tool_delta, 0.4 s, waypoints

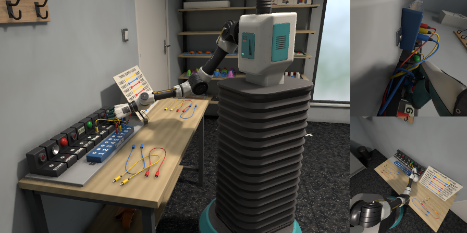R -385 531 1447, -87 41 26, -34 -14 -93, 1, tips 16 35 106, 18 58 107, 6 44 67, -10 41 59, -22 41 53. Base. Camera 1307, -1 34 94, 100 3 0

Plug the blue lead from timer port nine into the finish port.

R501500500501500499513t502493500i499511500m500500506r500500507l500499506 B500500500
